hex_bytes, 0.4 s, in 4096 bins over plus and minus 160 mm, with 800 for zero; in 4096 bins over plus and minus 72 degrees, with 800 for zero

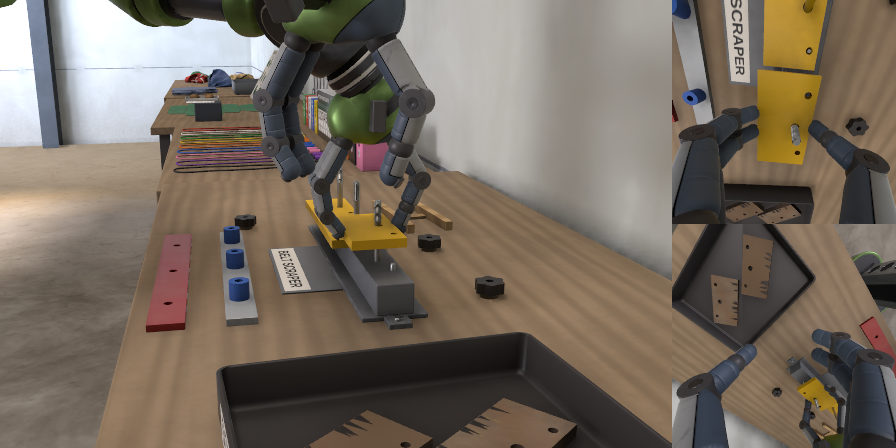R 4 89 529, 0 100 0, -90 0 44, 60, tips 0 -39 146, 12 38 146, -12 38 147. L 33 193 756, -2 100 0, 98 2 18, 52, tips 0 35 145, 12 -34 146, -12 -34 146. Base. Camera 280, 0 25 97, 100 1 0

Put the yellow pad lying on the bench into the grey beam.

7F08158068057FD7F28938008228008007DF8018007E37FC80980A901800800800B468008418258007D18138007CD813800800800
